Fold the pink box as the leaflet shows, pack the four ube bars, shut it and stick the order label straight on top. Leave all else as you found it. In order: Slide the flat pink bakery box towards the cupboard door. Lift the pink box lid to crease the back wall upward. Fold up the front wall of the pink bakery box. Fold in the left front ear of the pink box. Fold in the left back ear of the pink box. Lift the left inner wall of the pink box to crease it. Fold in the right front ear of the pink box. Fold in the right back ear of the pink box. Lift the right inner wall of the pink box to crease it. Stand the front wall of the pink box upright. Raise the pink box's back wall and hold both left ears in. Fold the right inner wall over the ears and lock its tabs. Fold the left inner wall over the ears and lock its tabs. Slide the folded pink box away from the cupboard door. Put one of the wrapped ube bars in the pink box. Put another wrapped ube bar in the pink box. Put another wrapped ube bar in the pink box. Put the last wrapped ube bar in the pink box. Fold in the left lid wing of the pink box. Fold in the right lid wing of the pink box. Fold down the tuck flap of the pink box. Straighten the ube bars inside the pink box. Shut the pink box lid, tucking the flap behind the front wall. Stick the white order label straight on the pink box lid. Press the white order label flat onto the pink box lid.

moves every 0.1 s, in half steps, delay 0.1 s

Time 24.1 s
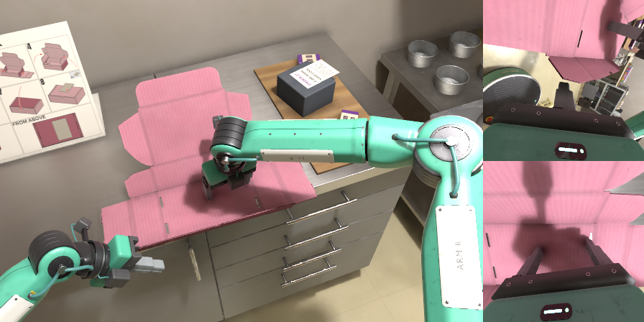C549 R488693392489597519589501545088e581620354 L452691347568570522567429521000e361673263

L464490569
L484480571e524486551
L507474571
L536478562
L560488545
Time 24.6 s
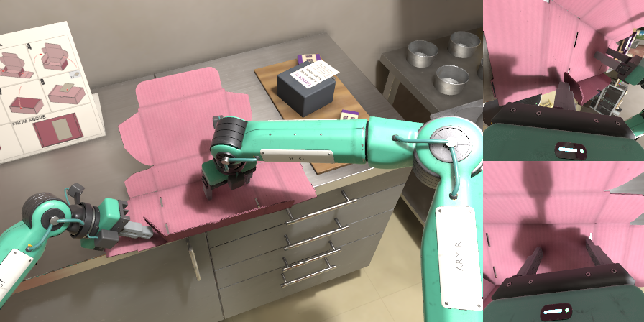C549 R488693392489598519589501545088e581620353 L449687364568570521567429521000e368671277

L573500522500500500500
L572508501
L557512487
L537510485
L519506487
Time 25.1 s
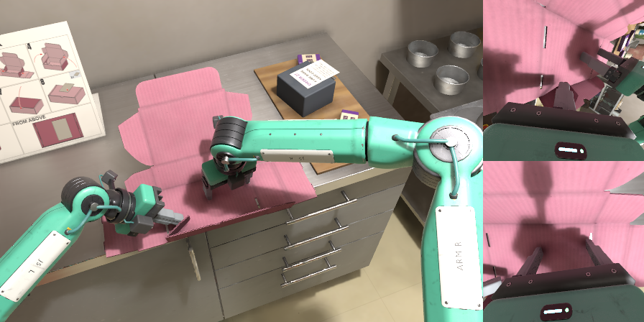C549 R488693392489597519589501545088e581620353 L467688367568571521567429521000e374671284

L504502501
L489498531
L478492565
L470490580e532488538
L459490577
